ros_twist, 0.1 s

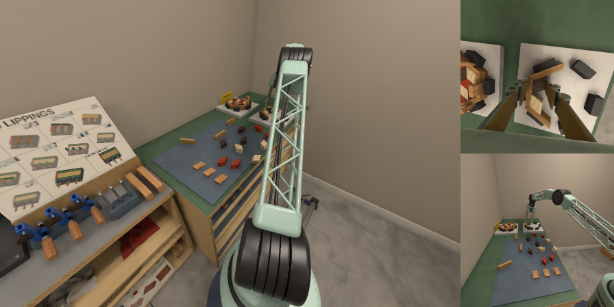R 505 -977 77, 19 0 -98, -98 0 -19, 48. Base. Head -52 41. Camera 32 144 601, 47 -59 -66, -79 -62 0

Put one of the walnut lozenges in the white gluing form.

twist: {linear: {x: -0.019, y: 0.002, z: 0.010}, angular: {x: 0.00, y: 0.00, z: 0.00}}
gripper: {position: 0.047}
cmd_vel: {linear: {x: 0.000, y: 0.000}, angular: {z: 0.00}}
head: {pan: 0.00, tilt: 0.00}
